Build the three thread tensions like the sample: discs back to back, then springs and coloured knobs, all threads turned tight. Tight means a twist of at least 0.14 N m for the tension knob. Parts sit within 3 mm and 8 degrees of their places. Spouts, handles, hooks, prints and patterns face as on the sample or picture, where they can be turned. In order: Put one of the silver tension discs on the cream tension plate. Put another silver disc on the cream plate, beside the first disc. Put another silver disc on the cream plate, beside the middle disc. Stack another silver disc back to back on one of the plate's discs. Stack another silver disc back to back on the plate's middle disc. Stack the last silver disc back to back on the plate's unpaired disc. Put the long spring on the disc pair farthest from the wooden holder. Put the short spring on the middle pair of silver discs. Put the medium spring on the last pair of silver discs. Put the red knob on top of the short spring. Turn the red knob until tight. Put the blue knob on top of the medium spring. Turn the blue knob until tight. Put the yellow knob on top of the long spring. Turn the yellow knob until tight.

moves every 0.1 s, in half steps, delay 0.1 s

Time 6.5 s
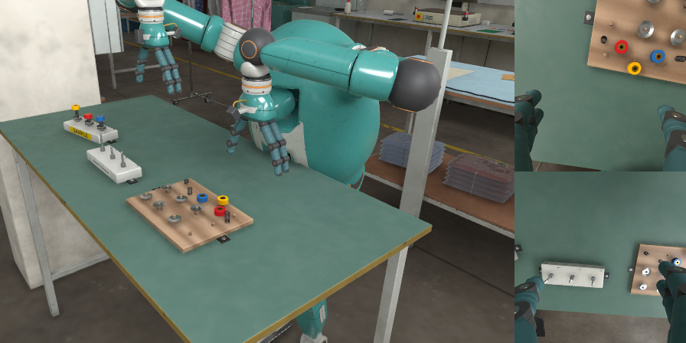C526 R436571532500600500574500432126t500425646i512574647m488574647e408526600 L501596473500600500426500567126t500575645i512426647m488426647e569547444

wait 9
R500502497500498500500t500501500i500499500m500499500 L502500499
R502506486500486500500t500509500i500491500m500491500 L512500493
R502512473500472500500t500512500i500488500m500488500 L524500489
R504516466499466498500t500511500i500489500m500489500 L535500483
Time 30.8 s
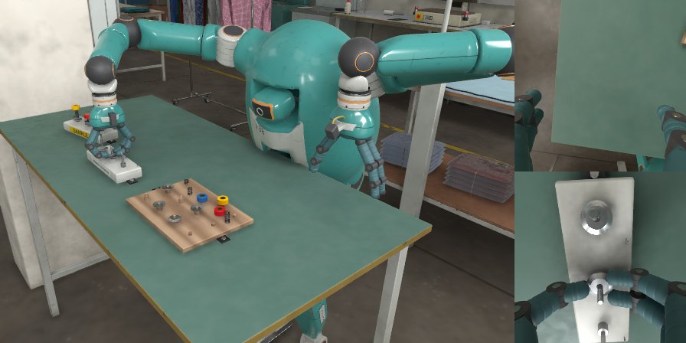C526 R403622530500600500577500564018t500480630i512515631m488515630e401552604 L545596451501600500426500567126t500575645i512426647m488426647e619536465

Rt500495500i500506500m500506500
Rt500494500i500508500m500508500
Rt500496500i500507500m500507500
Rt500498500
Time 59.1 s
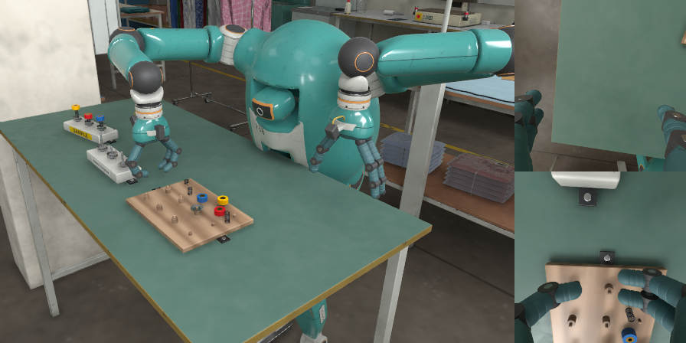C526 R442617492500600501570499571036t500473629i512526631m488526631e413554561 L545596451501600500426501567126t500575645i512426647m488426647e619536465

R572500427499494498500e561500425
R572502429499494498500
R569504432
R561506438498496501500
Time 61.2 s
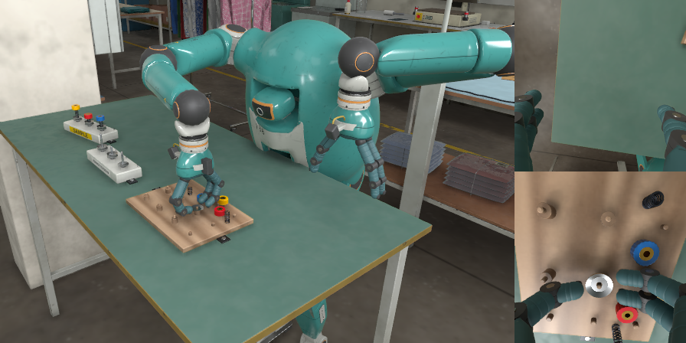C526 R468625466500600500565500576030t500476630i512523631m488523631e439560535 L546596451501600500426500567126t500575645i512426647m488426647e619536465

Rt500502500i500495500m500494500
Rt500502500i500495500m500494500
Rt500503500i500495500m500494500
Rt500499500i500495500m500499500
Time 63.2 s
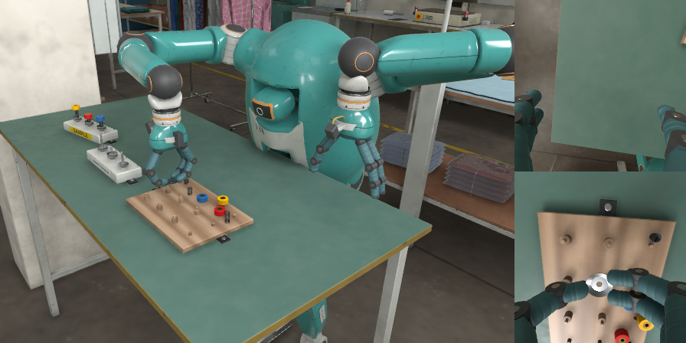C526 R450616484500600499569500572018t500480630i512515631m488515631e419554552 L545596451501600500426500567126t500575645i512426647m488426647e619536465

R423484574502506499500
R422484573500506500500
R424484571500506500500e465482585
R427484572500506500500
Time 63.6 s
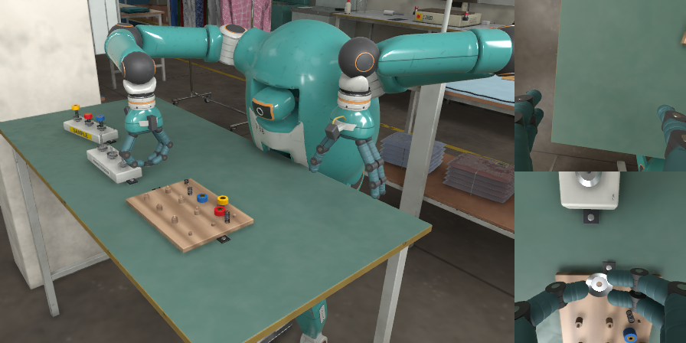C526 R433613500500600500572500569018t500480630i512515631m488515631e408552571 L545596451500600500426500567126t500575645i512426647m488426647e619536465

R430488567500506500500
R437492559503506500500
R453502544503504500500
R472510526500504500500
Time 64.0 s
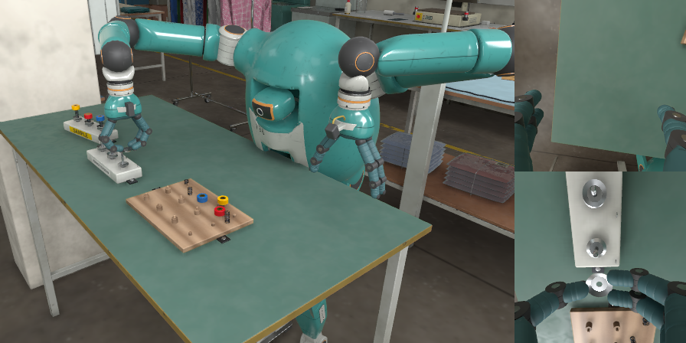C526 R418610514500600500576500565018t500480630i512515631m488515631e403549588 L545596451500600500426500567126t500575645i512426647m488426647e619536465

R489508511
R497502502
hold
hold
R499504498
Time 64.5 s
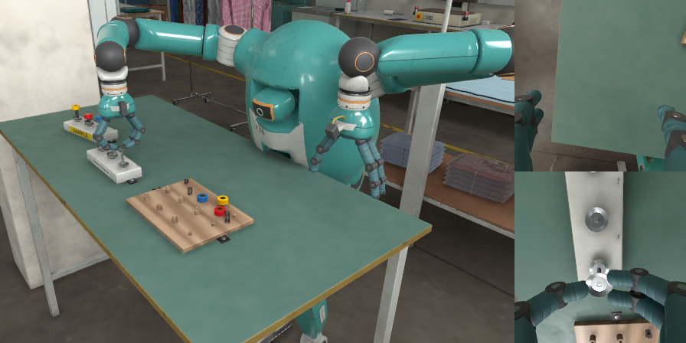C526 R414611518500600500577500564018t500480630i512515631m488515631e402550592 L546596451501600500426500567126t500575645i512426647m488426647e619536465

R499508498
R500512500
R500514500
R500520500
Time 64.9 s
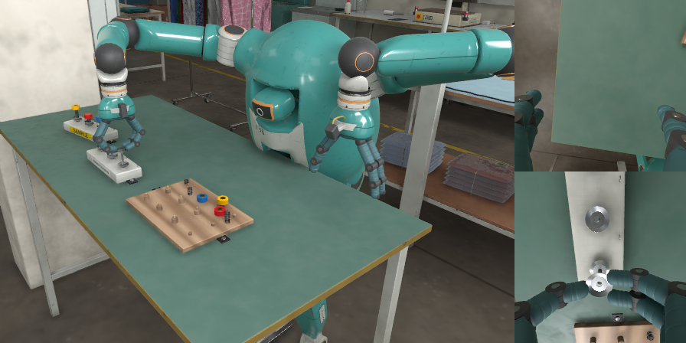C526 R414613518500600500577500564018t500480630i512515631m488515631e402551592 L545596451501600500426500567126t500575645i512426647m488426647e619536465

R500528500
R500530500e500506497
R500528500i500499500
R500518500t500501500m500499500
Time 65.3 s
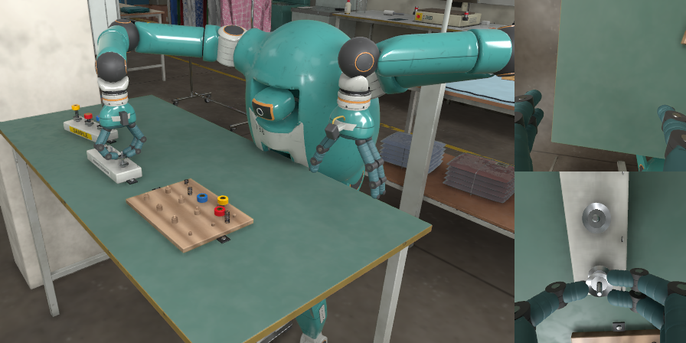C526 R414618518500600500577500564018t500480630i512515631m488515631e402552591 L545596451501600500426500567126t500575645i512426647m488426647e619536465

R500510500t500499500i500501500m500501500
Rt500497500i500502500m500502500
Rt500496500i500504500m500504500
R500500500t500494500i500508500m500508500
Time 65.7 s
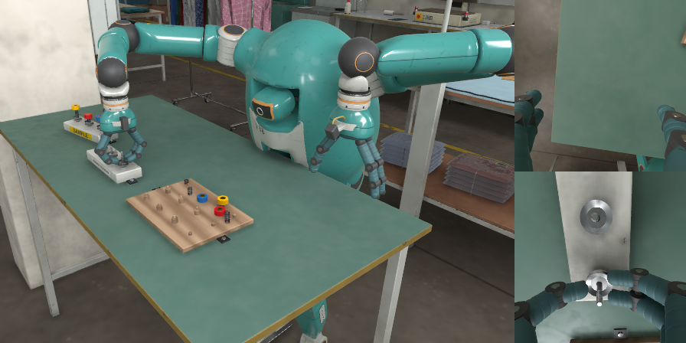C526 R414621518500600500577500564019t500479630i512515631m488515631e402553591 L545596451501600500426500567126t500575645i512426647m488426647e619536465

Ri500509500m500509500
hold
Rt500499500
hold
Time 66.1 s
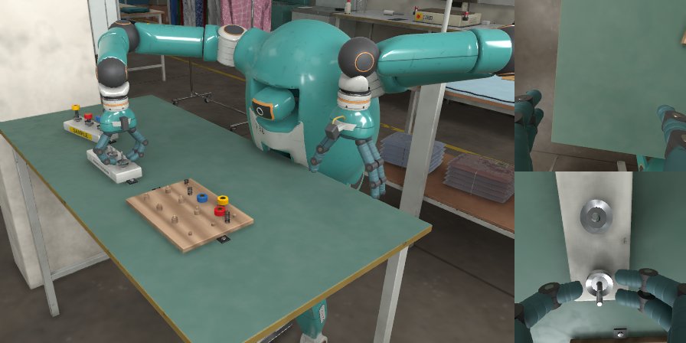C526 R414621518500600500577500564033t500473630i512524631m488524631e402553591 L545596451501600500426500567126t500575645i512426647m488426647e619536465

hold
R500486500
R500470500
R502452499
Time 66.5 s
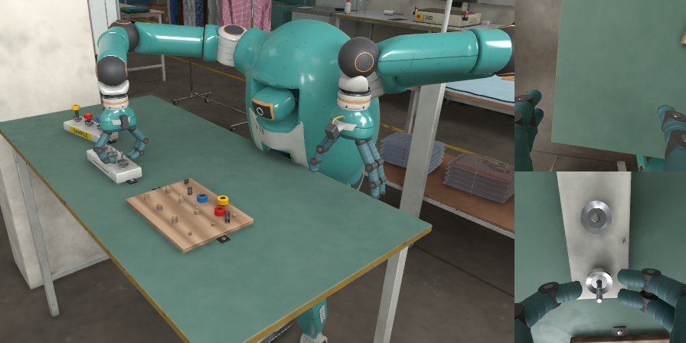C526 R414619518500600500577500564035t500473630i512525631m488525631e402553591 L545596451501600500426500567126t500575645i512426647m488426647e619536465

R508440494
R523442480
R537456469
R538474468
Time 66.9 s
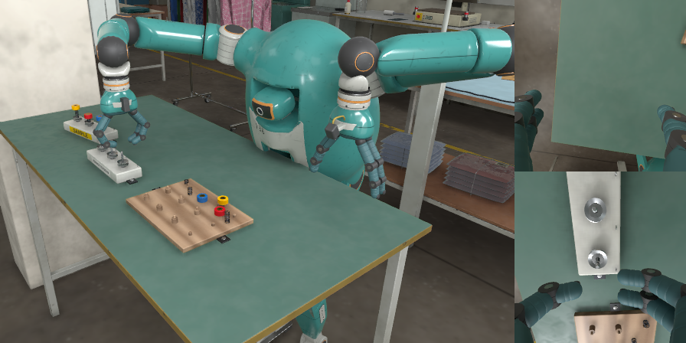C526 R417607515500600500577500564035t500473630i512525631m488525631e403548590 L545596451501600500426501567126t500575645i512426647m488426647e619536465

R529488475
R516496488
R505498496
hold
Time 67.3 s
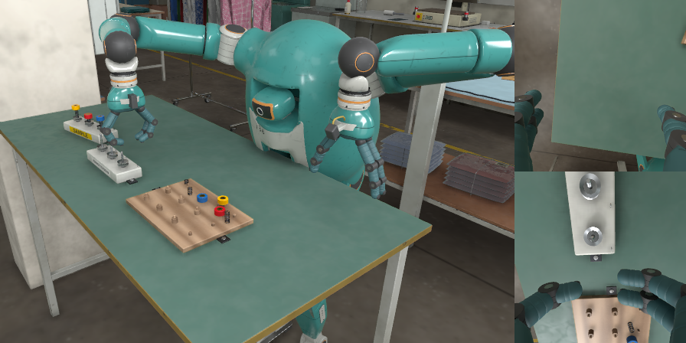C526 R422604510500600500577500564035t500473630i512525631m488525631e404547583 L545596451501600500426501567126t500575645i512426647m488426647e619536465

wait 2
Rt500495506i500506505m500506505
Rt500482514i500521514m500521514
Rt500464517i500538516m500538516
Rt500462511i500542510m500542510
hold
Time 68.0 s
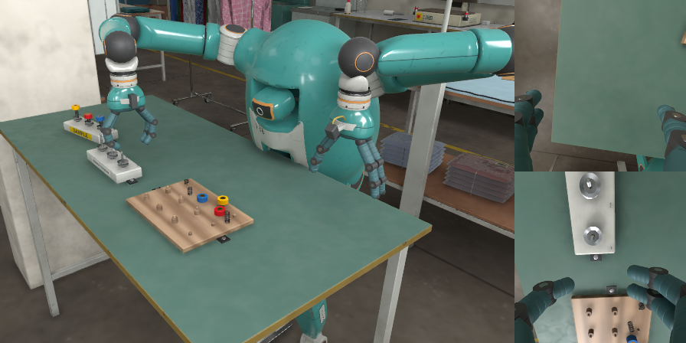C526 R422604510500600500577500564070t500457643i512544644m488544644e404547583 L545596451501600500426500567126t500575645i512426647m488426647e619536465

Rt500483498i500515499m500514499
hold
Ri500501500
R500498500t500504500i500495500m500496500
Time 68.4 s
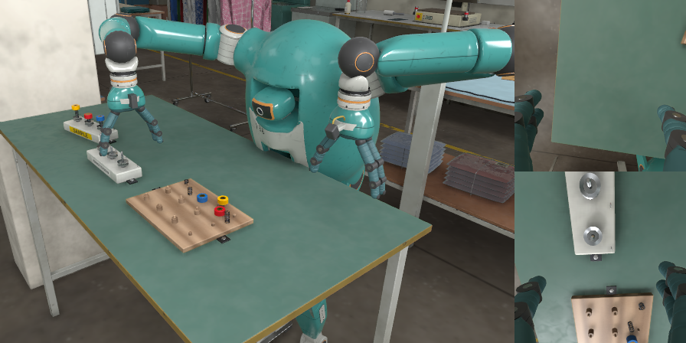C526 R422604510500600500577500564126t500427646i512574647m488573647e404547583 L545596451501600500426500567126t500575645i512426647m488426647e619536465

R506490495500506500500t500513500i500488500m500488500
R515482486500514500500i500488500m500488500e507486482
R536488468502522499500t500510500i500489500m500489500e514486459
R555500450502528499500t500506500i500489500m500489500e523494434
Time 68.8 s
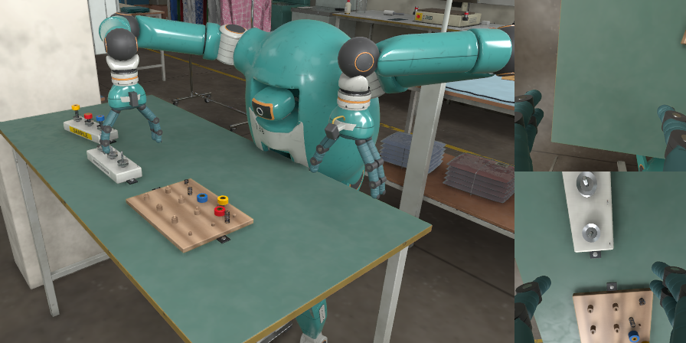C526 R424602509500600500580500560111t500436646i512564647m488564647e405546582 L545596451501600500426501567126t500575645i512426647m488426647e619536465

R572508437502530499500t500505500i500489500m500489500
R579512432500532500500t500505500i500489500m500489500
R580516431500532500500t500506500i500489500m500489500
R580516431500530500500t500507500i500489500m500489500
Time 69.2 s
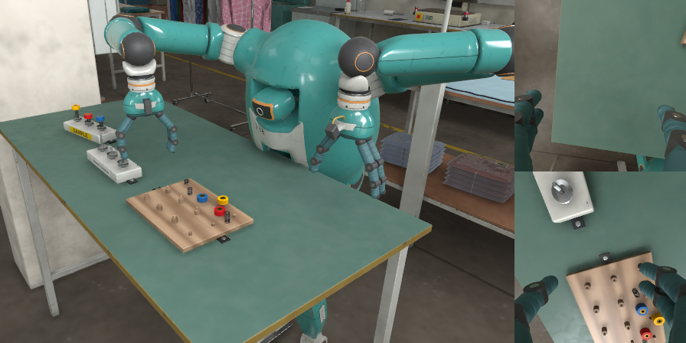C526 R438603496501600501591499541091t500443646i512552647m488551647e411546566 L546596451501600500426501567126t500575645i512426647m488426647e619536465

R580516431499530498500t500508500i500489500m500489500e554502423
R582516429499530498500t500508500i500488500m500488500
R579514429499530498500t500509500i500488500m500488500
R579516429499532498500t500509500i500488500m500488500
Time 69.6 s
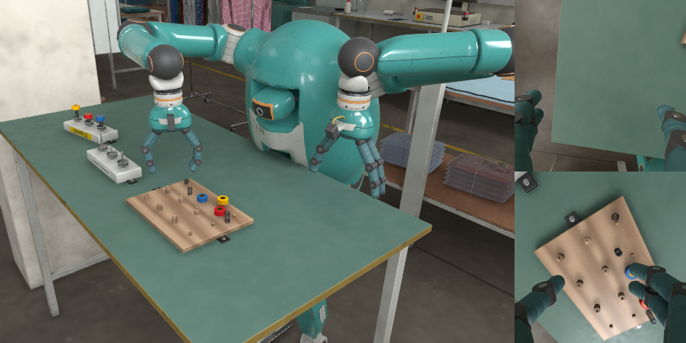C526 R456607481501600501598498519071t500451646i512539647m488539647e423547549 L545596451501600500426501567126t500575645i512426647m488426647e619536465

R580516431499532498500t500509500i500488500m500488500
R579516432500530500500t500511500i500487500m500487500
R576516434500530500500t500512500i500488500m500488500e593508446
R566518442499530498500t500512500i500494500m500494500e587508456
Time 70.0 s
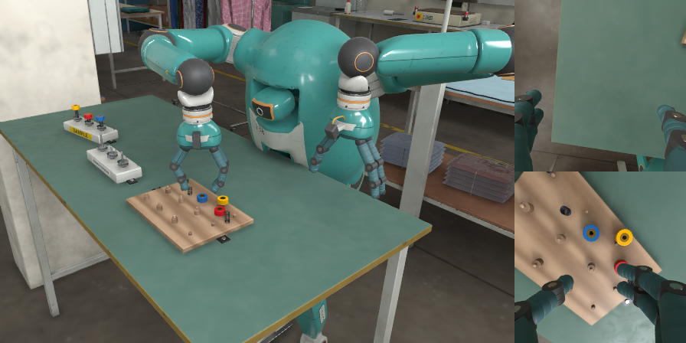C526 R474610466502600501600498495046t500462646i512525647m488525647e441551534 L545596451501600500426501567126t500575645i512426647m488426647e619536465

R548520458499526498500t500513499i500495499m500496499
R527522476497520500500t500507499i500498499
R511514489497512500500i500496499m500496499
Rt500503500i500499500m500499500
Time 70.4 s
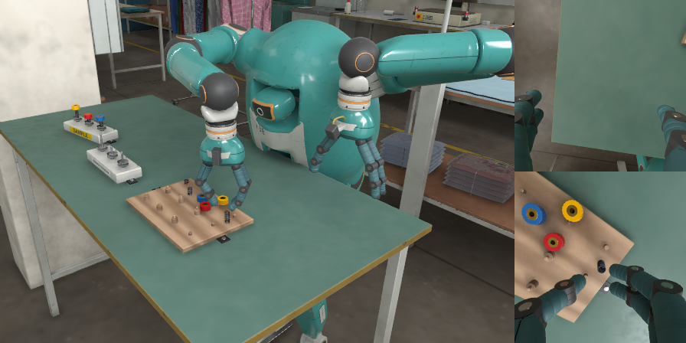C526 R485615457503600500597497476025t500476646i512518647m488518646e456553527 L546597451501600500426501567126t500575645i512426647m488426647e619536465

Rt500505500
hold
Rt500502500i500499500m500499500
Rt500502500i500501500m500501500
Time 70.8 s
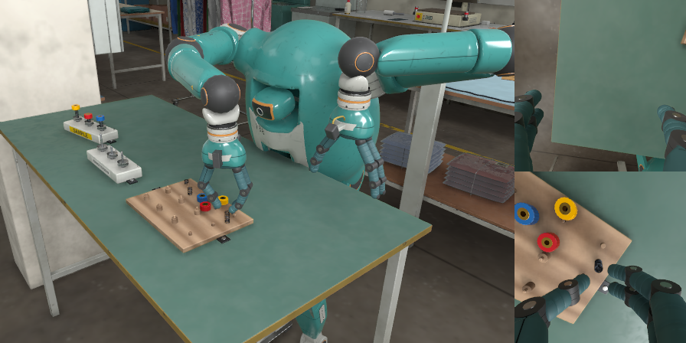C526 R485615456503600499597497474019t500480645i512516646m488516646e457554526 L545596451501600500426500567126t500575645i512426647m488426647e619536465

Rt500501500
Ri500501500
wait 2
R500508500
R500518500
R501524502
